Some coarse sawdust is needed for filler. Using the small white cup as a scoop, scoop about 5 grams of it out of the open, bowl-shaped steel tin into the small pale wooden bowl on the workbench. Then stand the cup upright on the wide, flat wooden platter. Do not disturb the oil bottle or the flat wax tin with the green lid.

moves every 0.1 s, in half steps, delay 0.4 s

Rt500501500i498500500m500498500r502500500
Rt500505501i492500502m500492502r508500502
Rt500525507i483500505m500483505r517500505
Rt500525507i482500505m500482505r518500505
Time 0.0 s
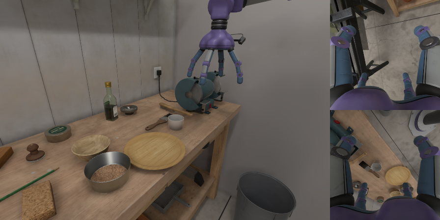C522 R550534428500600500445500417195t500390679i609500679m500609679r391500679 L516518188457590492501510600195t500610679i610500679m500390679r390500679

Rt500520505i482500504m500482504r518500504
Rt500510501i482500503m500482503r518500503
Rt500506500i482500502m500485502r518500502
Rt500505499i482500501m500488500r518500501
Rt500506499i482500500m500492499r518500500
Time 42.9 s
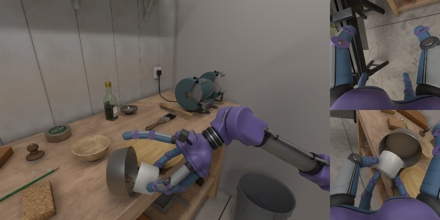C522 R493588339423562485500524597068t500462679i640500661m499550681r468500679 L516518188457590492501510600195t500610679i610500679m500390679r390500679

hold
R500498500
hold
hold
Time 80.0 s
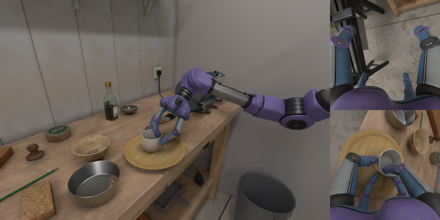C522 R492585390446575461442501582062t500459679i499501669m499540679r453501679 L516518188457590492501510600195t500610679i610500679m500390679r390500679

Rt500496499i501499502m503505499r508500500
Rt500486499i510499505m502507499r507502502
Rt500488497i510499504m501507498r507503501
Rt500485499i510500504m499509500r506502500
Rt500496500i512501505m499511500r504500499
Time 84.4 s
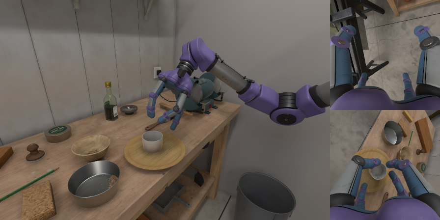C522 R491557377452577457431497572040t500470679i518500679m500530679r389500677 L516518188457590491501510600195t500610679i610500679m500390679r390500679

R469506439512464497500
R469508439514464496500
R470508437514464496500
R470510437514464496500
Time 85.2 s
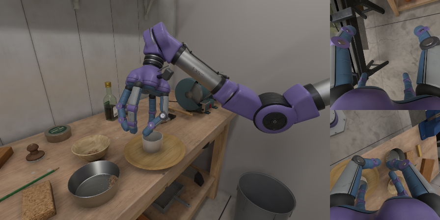C522 R478558351482587454403493524040t500470679i518500679m500530679r383500675 L516518188457590491501510600195t500610679i610500679m500390679r390500679

R470508437512464497500
R470512437512464497500
R472520440513466498500
R477542451511474499500
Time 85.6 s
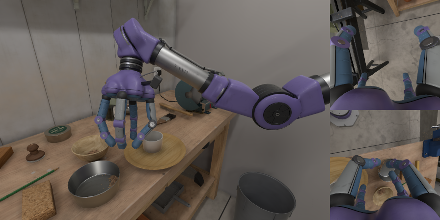C522 R472560337497591460400495497040t500470679i518500679m500530679r383500675 L516518188457590491501510600195t500610679i610500679m500390679r390500679

R482566467507482501500
R493586494504490503500
R503586516
R510560531
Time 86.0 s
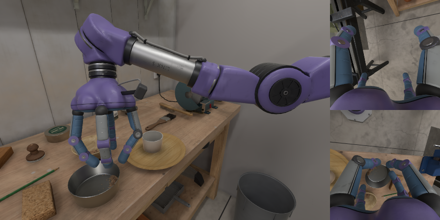C522 R467564324509594468405499470040t500470679i518500679m500530679r383500675 L516518188457590491501510600195t500610679i610500679m500390679r390500679

R509522533
R511502532
R514500533
R514502533
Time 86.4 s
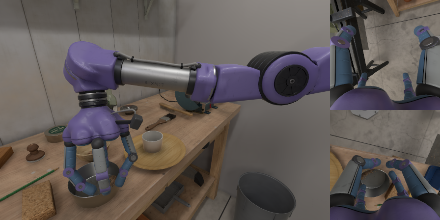C522 R466579323512595471407500463040t500470679i518500679m500530679r383500675 L516518188457590492501510600195t500610679i610500679m500390679r390500679

R512496530
R504472509
R495444489
R493428481
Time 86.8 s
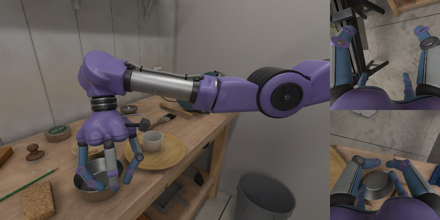C522 R469582330510595471407499464040t500470679i518500679m500530679r383500675 L516518188457590492501510600195t500610679i610500679m500390679r390500679

R497424488
R497424495
R498430496
R499456498
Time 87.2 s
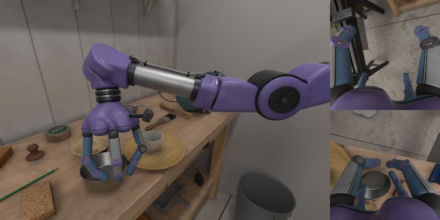C522 R470576332510595471407499464040t500470679i518500679m500530679r383500675 L516518188457590492501510600195t500610679i610500679m500390679r390500679

hold
hold
hold
hold
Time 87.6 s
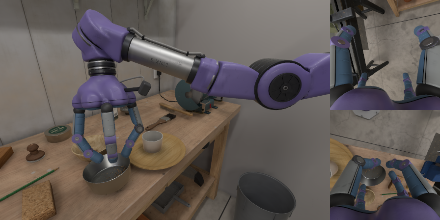C522 R469559331510595471407499464040t500470679i518500679m500530679r383500675 L516518188457590492501510600195t500610679i610500679m500390679r390500679

R500500500
hold
hold
hold
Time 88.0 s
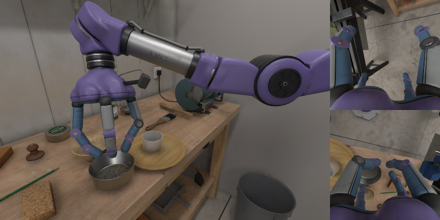C522 R469558331510595471407499464040t500470679i518500679m500530679r383500675 L516518188457590492501510600195t500610679i610500679m500390679r390500679

hold
hold
hold
hold
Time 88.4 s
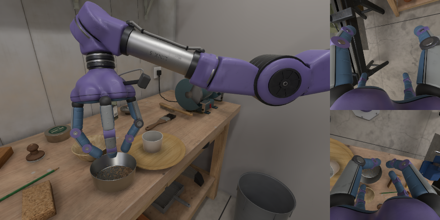C522 R469558331510595471407499464040t500470679i518500679m500530679r383500675 L516518188457590492501510600195t500610679i610500679m500390679r390500679

hold
hold
hold
hold
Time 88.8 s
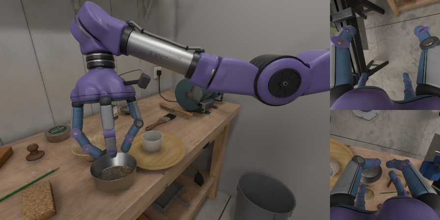C522 R469558331510595471407499464040t500470679i518500679m500530679r383500675 L516518188457590492501510600195t500610679i610500679m500390679r390500679

hold
hold
hold
hold
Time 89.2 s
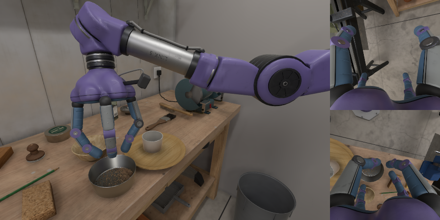C522 R469558331510595471407499464040t500470679i518500679m500530679r383500675 L516518188457590492501510600195t500610679i610500679m500390679r390500679

hold
hold
hold
hold
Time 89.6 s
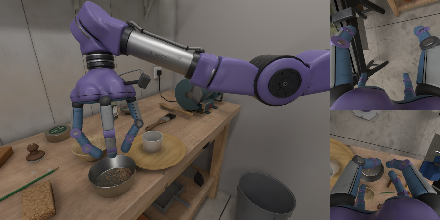C522 R469558331510595471407499464040t500470679i518500679m500530679r383500675 L516518188457590492501510600195t500610679i610500679m500390679r390500679

hold
hold
hold
hold
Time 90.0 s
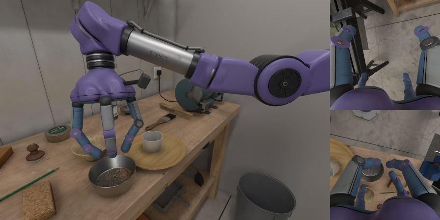C522 R469558331510595471407499464040t500470679i518500679m500530679r383500675 L516518188457590492501510600195t500610679i610500679m500390679r390500679

hold
hold
hold
hold
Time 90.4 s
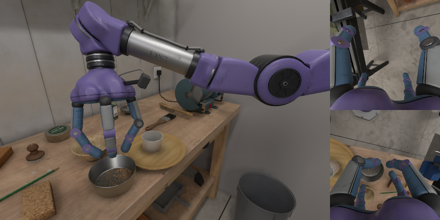C522 R469558331510595471407499464040t500470679i518500679m500530679r383500675 L516518188457590492501510600195t500610679i610500679m500390679r390500679

done
